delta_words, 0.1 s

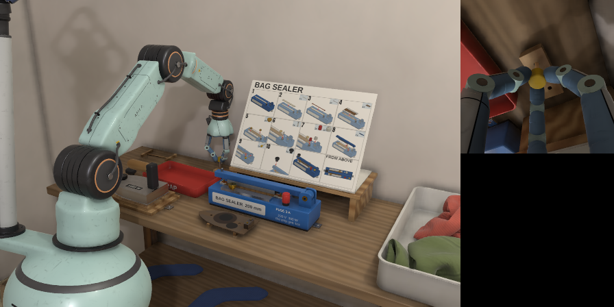R -39 598 1551, -1 100 0, 100 1 -2, 14, tips 0 -16 147, 14 9 147, -12 7 146. Base. Camera 665, 0 35 94, 100 1 0

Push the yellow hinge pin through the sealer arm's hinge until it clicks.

R up 3 close 14t500510495i488491493m510494494
